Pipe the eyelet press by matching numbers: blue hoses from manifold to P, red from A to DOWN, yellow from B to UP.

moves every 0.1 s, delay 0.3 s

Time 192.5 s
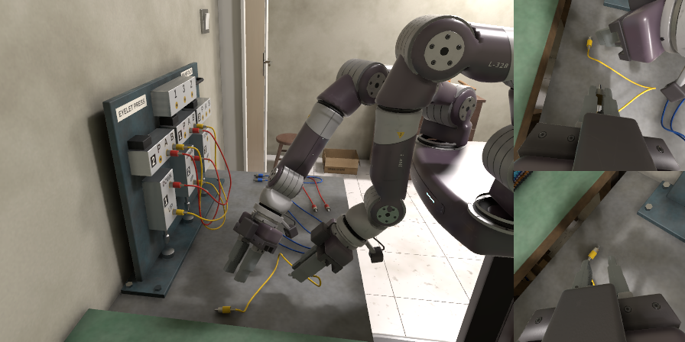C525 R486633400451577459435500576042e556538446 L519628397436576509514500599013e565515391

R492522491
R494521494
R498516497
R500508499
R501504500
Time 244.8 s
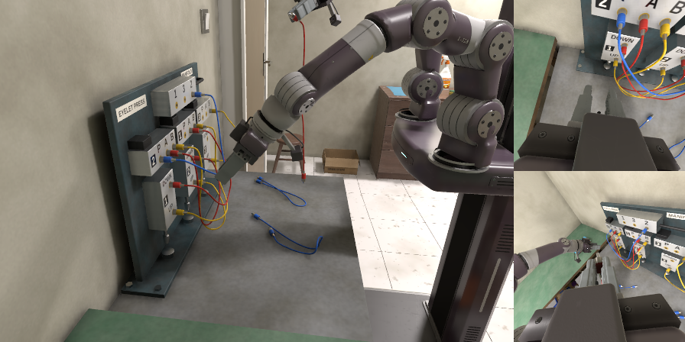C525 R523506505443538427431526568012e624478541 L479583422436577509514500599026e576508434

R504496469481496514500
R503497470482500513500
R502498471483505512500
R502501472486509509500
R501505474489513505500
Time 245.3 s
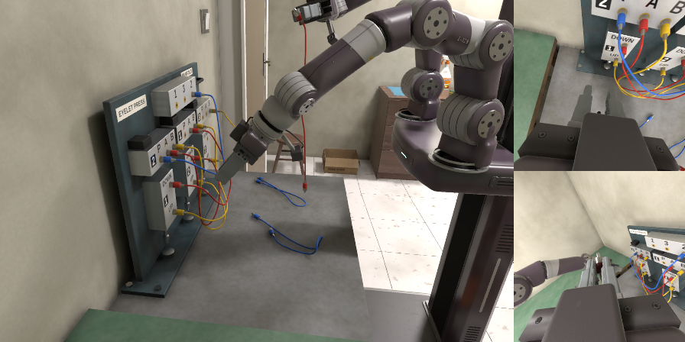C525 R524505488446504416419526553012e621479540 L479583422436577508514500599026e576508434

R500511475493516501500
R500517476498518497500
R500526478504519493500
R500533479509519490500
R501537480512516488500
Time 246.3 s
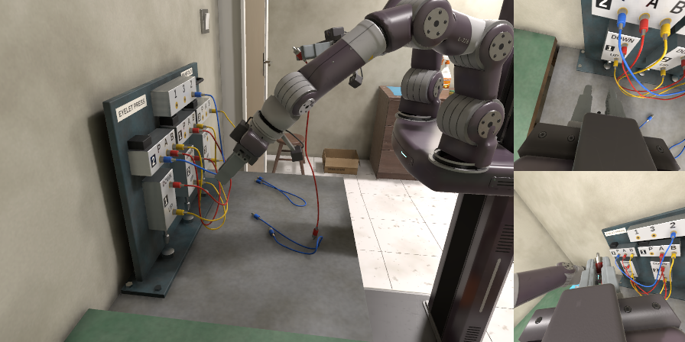C525 R523525464413505451454527585012e617482527 L479583422436577509514500599026e576508434

R516513525499501495500
R520518532499502493500 L504499502500500500503
R523525540498504490500 L513503507500498499500
R526529546498505487500 L524508514500496498500
R526533550498506485500 L536512521501494497500
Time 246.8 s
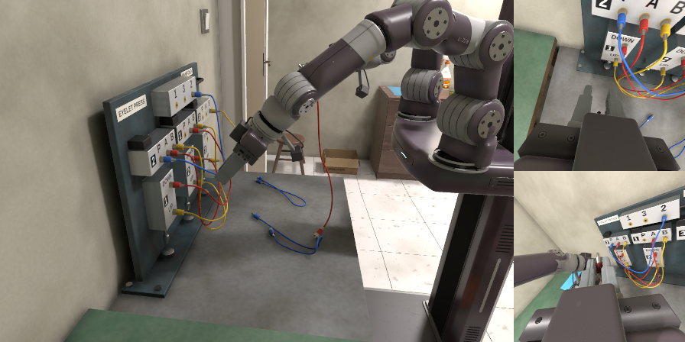C525 R528536468412513454459529587012e618482527 L479583422436577509514500599027e576508434

R524535551497507483500 L544515526501491496500
R518538551497508482500 L545517526501490495500
R510541550497507482500 L542516524501490494500
R501544548498507482500 L535514520501490495500
R494546547498507482500 L529513517501491495500
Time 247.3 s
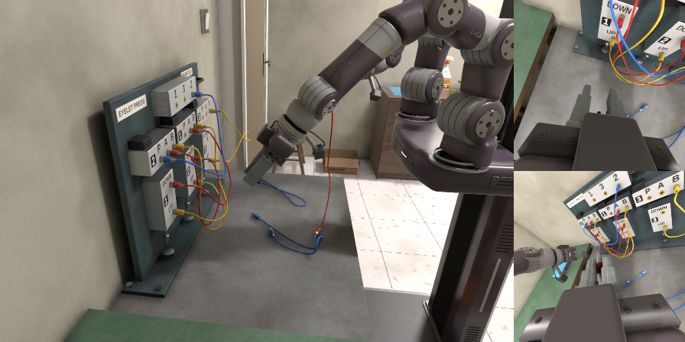C525 R541553492414534461476541588012e628480537 L496589432440580503502499600029e585503439

R488546545498507483500 L526511515502492495500
R485546544498507484500e456513507 L527511516502492495500
R483545543498506487500 L534514519501490495500
R484542542498505490500 L542516524501487493500
R486534534499503494500 L547518526502486492500
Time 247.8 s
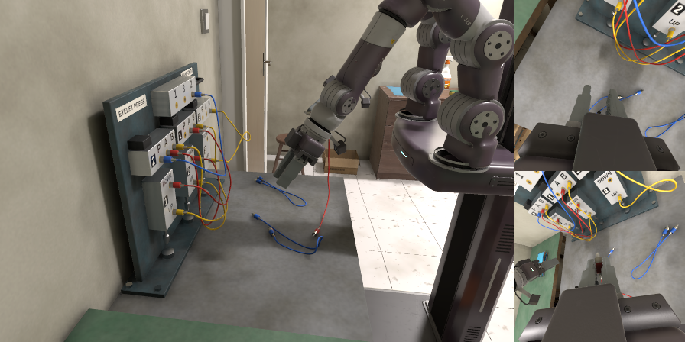C525 R538576517425558468501549587012e618482538 L513596441447584495485497599029e585492445

R489523524500502497500 L549519527502485492500
R495511512 L550519526502485493500e504503524
R500503504e498504502 L551519527502486493500e508507524
Re496499501 L550519527502487493500
Re494498501 L549518528502489494500e508509527
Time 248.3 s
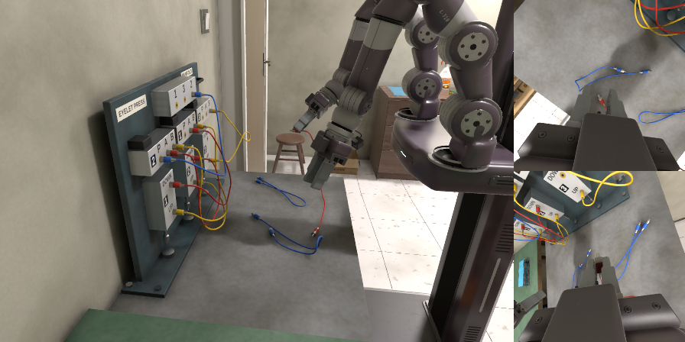C525 R531594534431567471512550586012e597491546 L536605455460590485461498592029e583489455

L548519529502490494500
L546519528502492495500
L538514522502495497500
L527510515
L514506508
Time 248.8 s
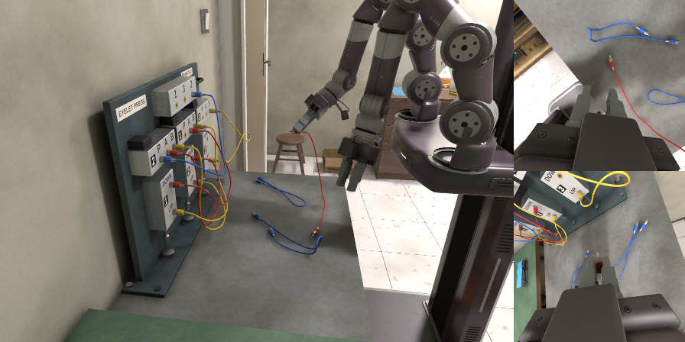C525 R531595534431567472513550586012e595492547 L562615469473594480442501582029e588493470

L504502504
hold
hold
hold
hold
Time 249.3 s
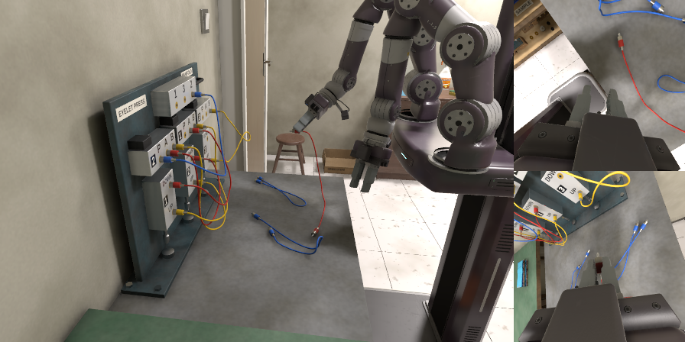C525 R531595534431567472513550586012e595492547 L571619475475595481440501580029e592496478

hold
L501500499
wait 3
L490505498497494502500
L479511496493488505500
L470515494488481509500
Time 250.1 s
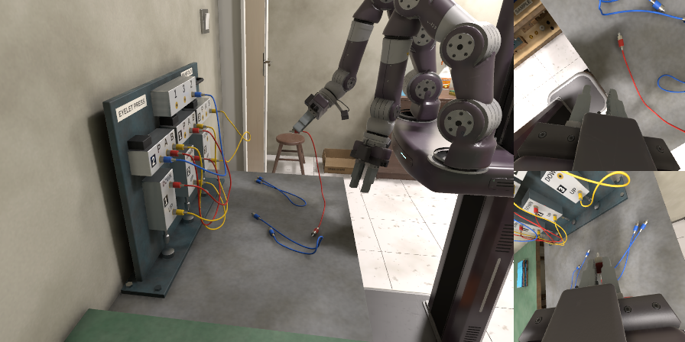C525 R531595534431567472513550586012e595492547 L571619475475595481440501580029e592496478

L465516493485475513500
L463517492484473514500
L463518493485475513500
L469516494490484509500
L477513496496493504500
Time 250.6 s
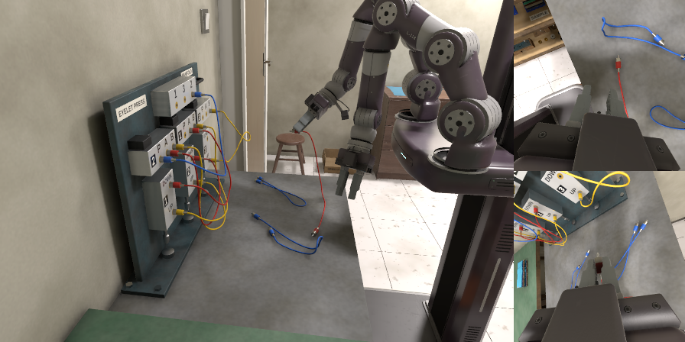C525 R531595534431567472513550586012e595492547 L561624473473589464424504565029e582507488

L487507498
hold
hold
hold
L494515493500506500500
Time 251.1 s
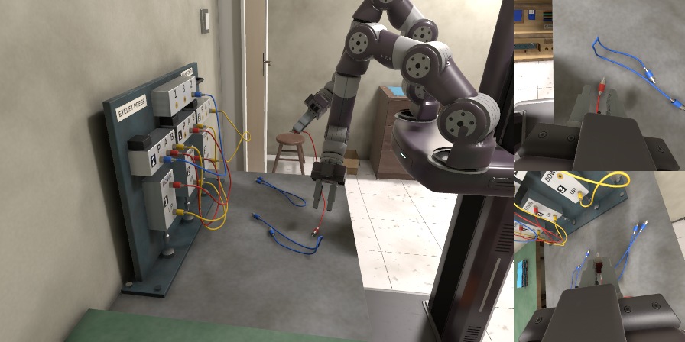C525 R531595534431567471513550586012e595492547 L545633470476577441408501538029e570522494

L489529487500511500500
L491533487500509500500
L495528490
L499520495
L500512498
